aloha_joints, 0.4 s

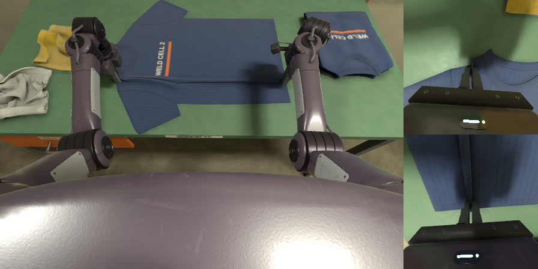R joints 34 6 2 63 27 -98 59, 608 -316 817, 0 0 -100, 100 0 0, 5. L joints 35 6 11 63 -11 -98 -91, 614 320 817, 0 0 -100, 100 1 0, 5. Torso joints 733. Base. Head 0 66. Camera 116 0 1420, 40 0 -92, 0 -100 0
[0.603, 0.098, 0.193, 1.098, -0.200, -1.702, -1.580, 0.05, 0.600, 0.097, 0.037, 1.104, 0.465, -1.713, 1.023, 0.05, 0.733, 0.000, 0.000, 0.000, 0.000, 1.151]

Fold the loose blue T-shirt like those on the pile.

[0.583, 0.102, 0.123, 1.258, 0.093, -1.796, -1.819, 0.06, 0.582, 0.131, 0.005, 1.258, 0.485, -1.810, 1.025, 0.06, 0.733, 0.000, 0.000, 0.000, 0.000, 1.151]
